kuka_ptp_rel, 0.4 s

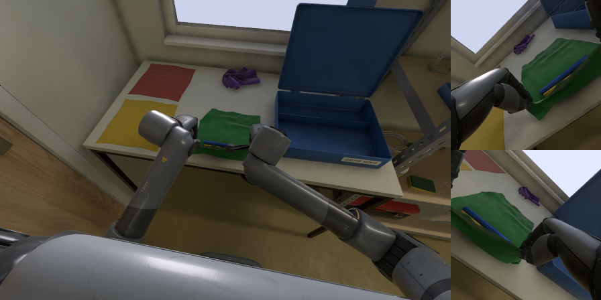R joints 24 29 -56 117 -1 -84 64, 502 -18 862, 8 1 -100, 99 7 8, 0, tips 16 40 123, 24 50 125, 6 48 125, -13 47 121. L joints -5 13 -18 126 -1 -77 18, 500 196 861, 7 0 -100, -100 7 -7, 0, tips 14 -41 124, 24 -49 125, 6 -50 126, -13 -48 121. Torso joints 654. Base. Head 10 56. Camera 120 12 1396, 55 10 -83, 17 -99 0

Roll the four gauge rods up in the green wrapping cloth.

R: PTP_REL {A1 4.63, A2 -2.50, A3 3.79, A4 -5.51, A5 12.52, A6 -4.19, A7 -3.96}
R: GRIP(0.2)
L: PTP_REL {A1 8.71, A2 -0.42, A3 2.03, A4 -7.04, A5 5.57, A6 -10.63, A7 -0.44}
